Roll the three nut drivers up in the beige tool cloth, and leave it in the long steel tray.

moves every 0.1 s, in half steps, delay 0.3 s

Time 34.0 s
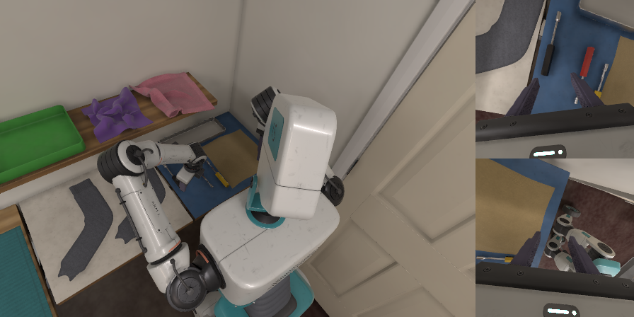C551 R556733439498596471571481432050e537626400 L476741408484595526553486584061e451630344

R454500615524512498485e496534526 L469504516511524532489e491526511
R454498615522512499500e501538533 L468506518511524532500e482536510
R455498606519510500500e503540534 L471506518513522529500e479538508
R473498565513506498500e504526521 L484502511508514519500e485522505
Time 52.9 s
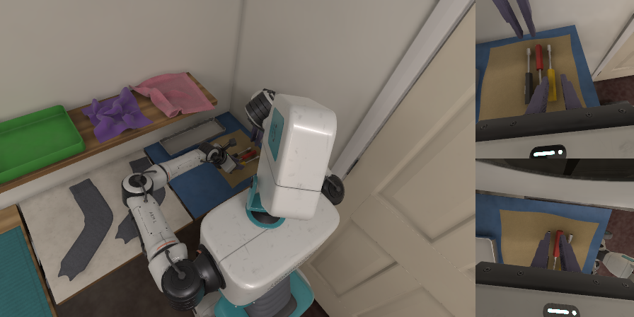C551 R551741463498600499559500419021e535632403 L532744436554574540559500420028e446678353

R530520462 L497506470
R510506487
L500500500
hold
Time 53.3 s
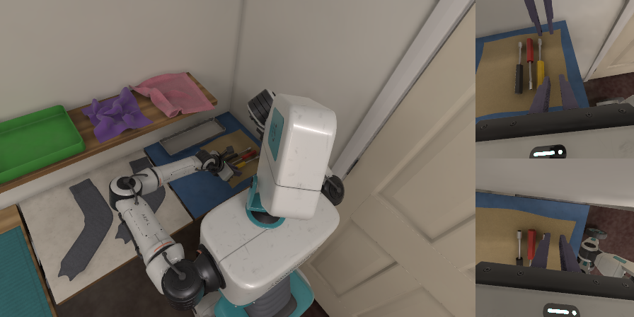C551 R561748449497600498559500419021e537629403 L530746426554574540559500419021e440676349

hold
hold
R506518494 L507518492
R510532487e510504518 L511534486
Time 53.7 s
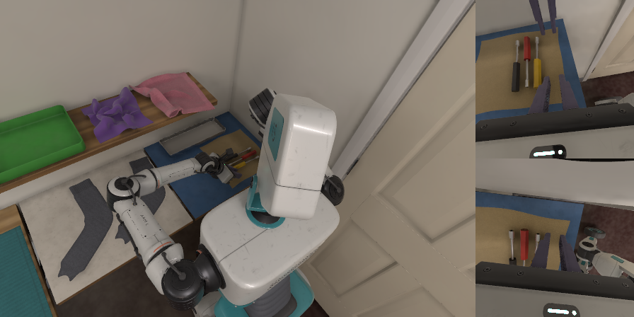C551 R562748449497600498559500419021e536630403 L530746425554574540559500419021e440676349

R510534487 L510534487
R506524494 L504524493
R501514498 L501514498
hold
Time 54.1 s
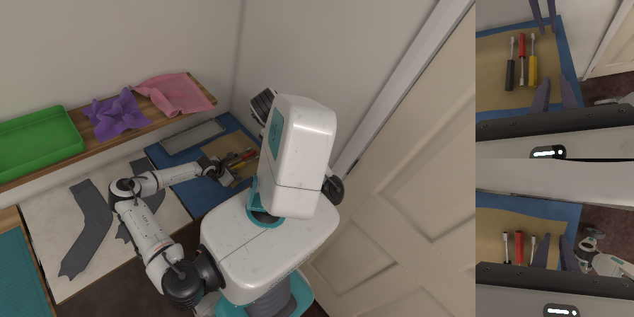C551 R563753447497600498559500419021e538631406 L531751423554574540559500419021e441678350

R498506499500500500500
hold
R498506499500500500492 L498506499499500502492
hold
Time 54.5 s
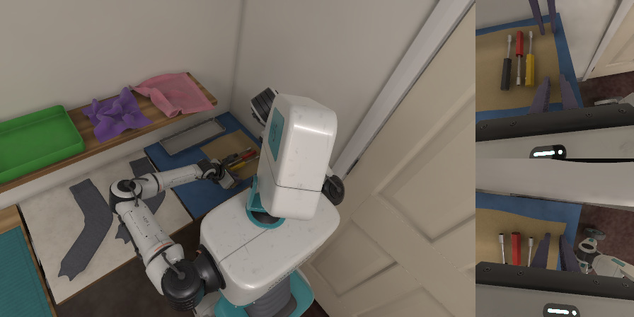C551 R564754447498600498559500419021e538631406 L532752423555574540559500419021e441679350

R497506501499500502490 L497506501499500502490
R496506502 L496506502
L495506504499500502495
R495506504 L495506504497498501495
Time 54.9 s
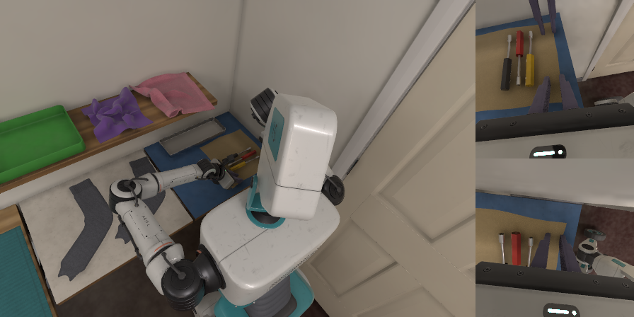C551 R563754447498600499559500419021e538631406 L531752423554574540559500419011e441679350

R496506502500500500494 L496506502497498501495
R498506503500500500495
R499506502499500502495 L496506502
hold
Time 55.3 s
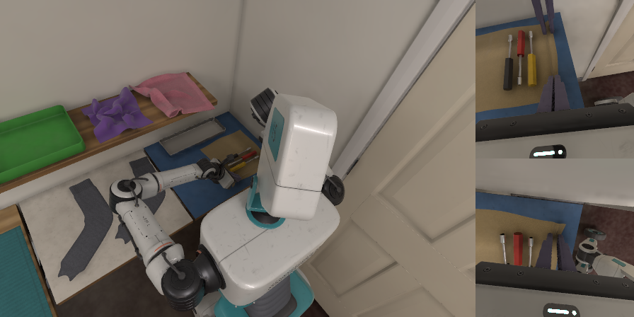C551 R563754448498600499559500419002e538631406 L531752423554574540559500419002e441679350

hold
hold
hold
hold
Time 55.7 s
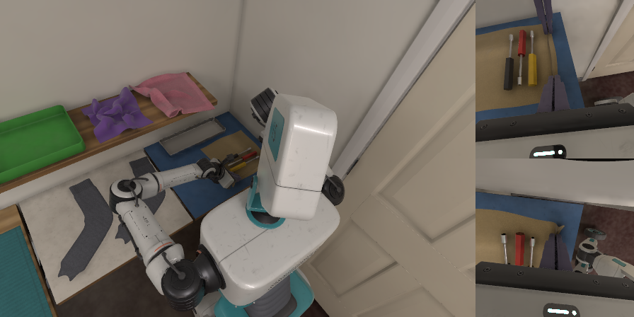C551 R563754448497600498559500419002e538631406 L531752424554574540559500419002e441679350

R491480511 L491480511
R482456522 L481456524
R468458542 L467456543
R457476556e489518503 L454476557
R453494563499500497500e490528513 L453492563
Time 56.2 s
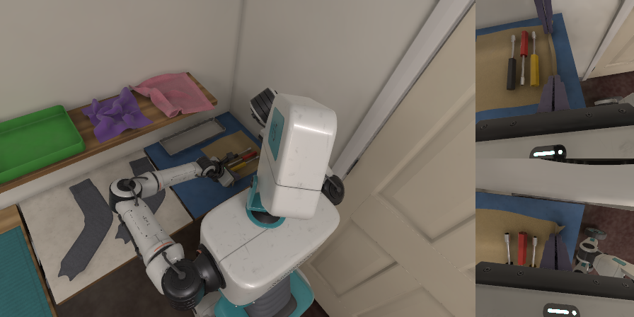C551 R560748451497600498559501419002e537630404 L528747427554575539559500419002e440677350

R456500562e492530516 L454500561
R459502557503500499500e494532517 L455504559502500501500
R461506554e499530518 L456506558
R464510548503500499500e500530519 L460508551
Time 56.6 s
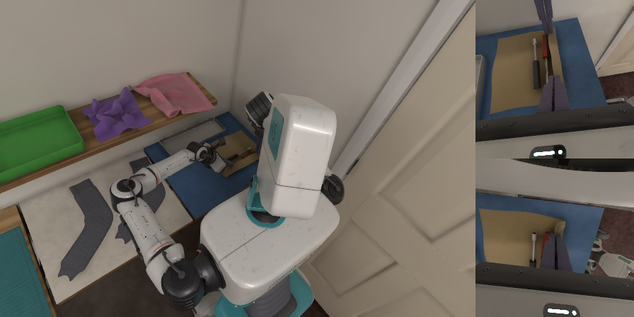C551 R552747463499600498559499419002e534636406 L520745439554575539559499419002e443680351

R471510541503500499522 L469510540502500501522
R484504523 L483504525
R493500508 L493500508500498500500
hold
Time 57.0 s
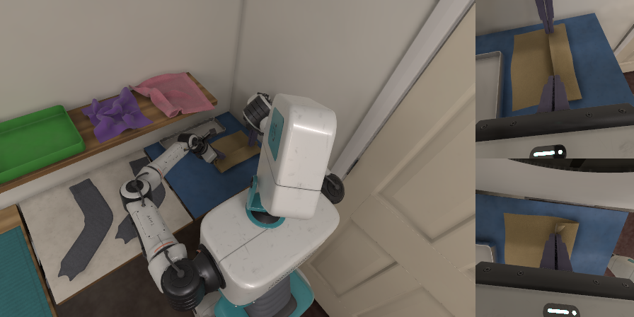C551 R544748474499600499559500419005e534643410 L511747451554574539558500419002e448685354

L500500500
hold
hold
hold
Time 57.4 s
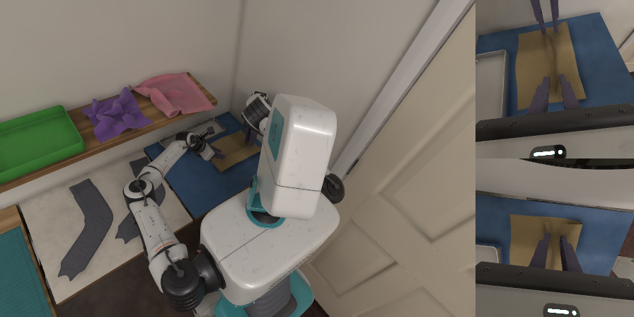C551 R543748474499600499559500419024e534643410 L511746451554574539559500419024e449685354

hold
R481490528 L480488525503492499500
R460482555500500500497 L460482555505484496497
R447496573e511564537 L448496571507478492500
R447514573503500499500e510586541 L448514571507476492500
R463516546 L465512547505484496500
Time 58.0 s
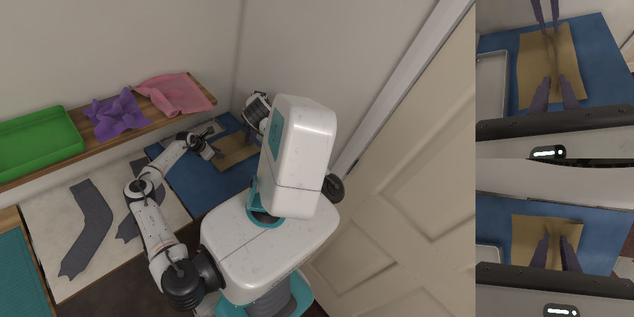C551 R539746480499600499559500419024e535647413 L507744457553573544564500423024e451685356

R486506515502500501500
L497498501
hold
hold
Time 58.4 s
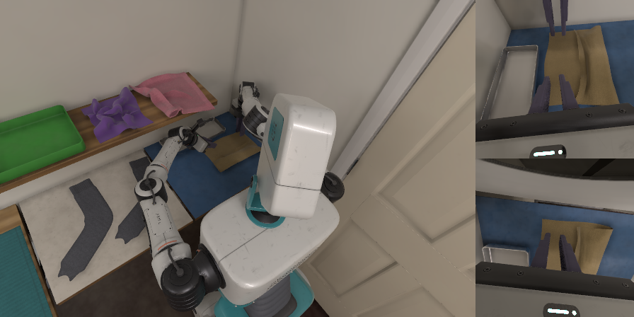C551 R532748490500600500559500419021e537659419 L500746467550569551572500430021e457688358

hold
hold
R492516509 L492516509
R487532518 L487532518
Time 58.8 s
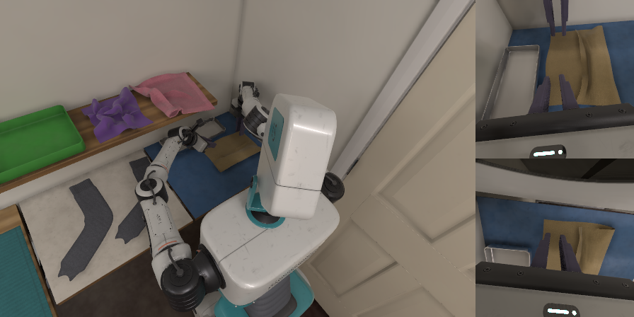C551 R532748490500600500559500419021e537659418 L499746467550569552572500430021e457688358

R490536517 L491536515
R495526509 L496526507
R496512502 L499514502
R498506499500500500492 L500506500500498500492
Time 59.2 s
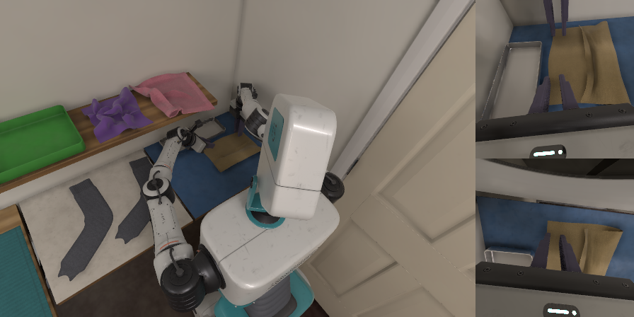C551 R530754493500600500559500419021e540665421 L497752469550569552572500430021e464690360

hold
R501506498500500500490 L501506498500500500490
R502506497500500500494 L502506497499500502494
R502506497500500500495 L502506497497500501494
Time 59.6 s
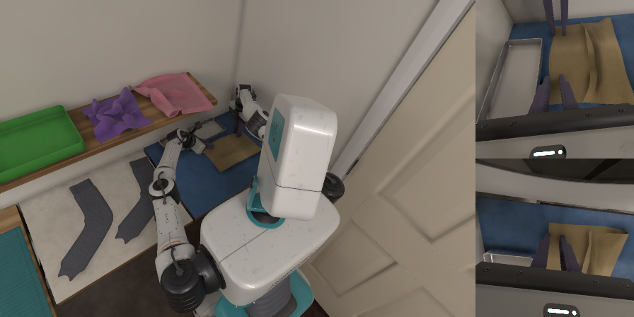C551 R530754493500600500559500419011e540666422 L497752469550569553572500431011e465691361

R502506497 L502506497
R502506497497500501495 L502506497
hold
hold
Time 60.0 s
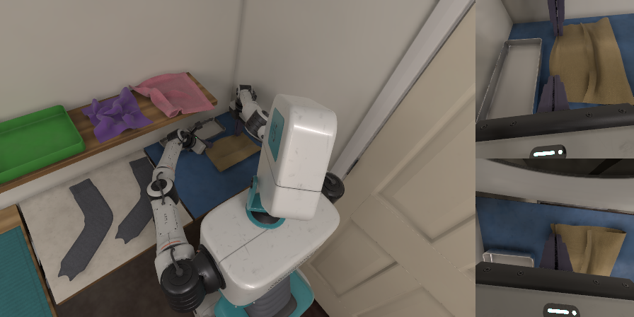C551 R530754493500600501559501419002e539665421 L498752469550569552572500431000e464691360

L501504498500500500521
L502494497
L502484497
L501484498
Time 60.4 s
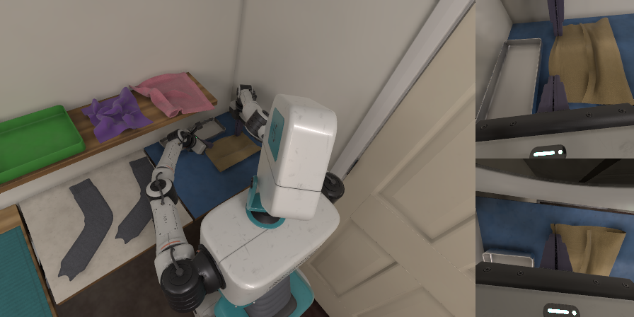C551 R530754493499600500559500419002e539665421 L498752469550569553572500431000e463691360

hold
hold
hold
hold
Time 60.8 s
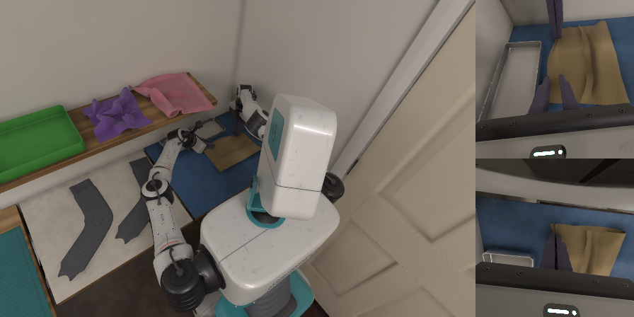C551 R530754493499600500559500419002e539665421 L498750468550569552572500431021e460690359

hold
L500512500
L499522502
L501518503
L500508500500500500492
hold
L501506498497500501490
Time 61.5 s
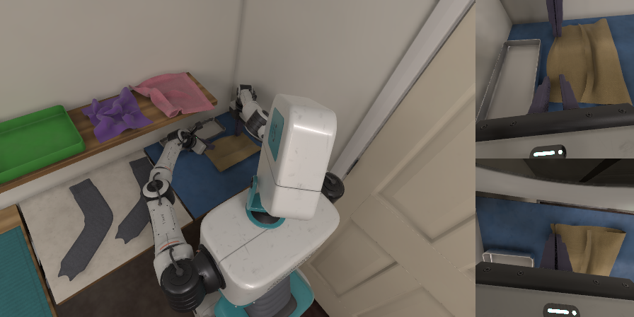C551 R530754493499600500559500419002e539665421 L498752468550569552572500431021e462691359

hold
L502506497
L502506497500500500494
L502506497500500500494
